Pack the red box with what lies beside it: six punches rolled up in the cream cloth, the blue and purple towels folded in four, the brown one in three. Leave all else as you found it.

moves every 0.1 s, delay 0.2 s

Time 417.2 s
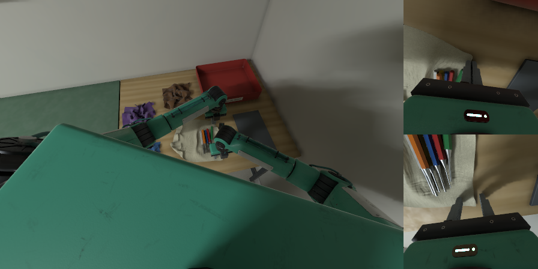C562 R522694321500600500598500521040e599630270 L517692372500600500598500521002e441633318 E518562

hold
hold
R500501499
R500501499500500500492
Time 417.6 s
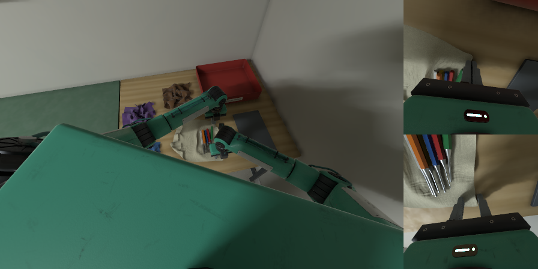C562 R522695321500600500598500521032e599630270 L517692372500600500598500521002e441633318 E518562

hold
R501502500500500499490
R501502500500500499490
R501502499500500500494
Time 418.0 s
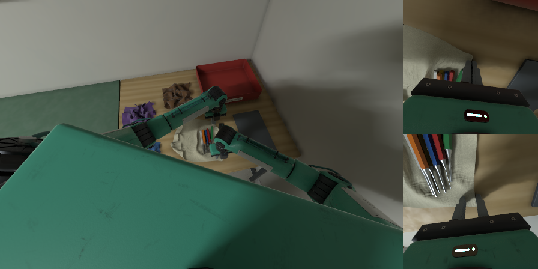C562 R522695321499600500598501521024e599630270 L517692372500600500598500521002e441633318 E518562

hold
R501501499
hold
R501502499
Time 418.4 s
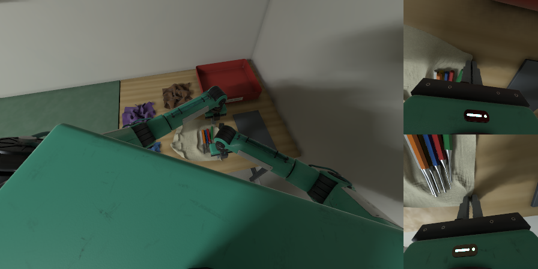C562 R522695321499600499598501521008e599630271 L517692372500600500598500521002e441633318 E518562

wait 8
R501501499
hold
R500502499
hold
hold
hold
hold
R501501499
hold
hold
R500502499
hold
hold
hold
hold
hold
hold
R501501499
hold
R500502499
hold
hold
hold
hold
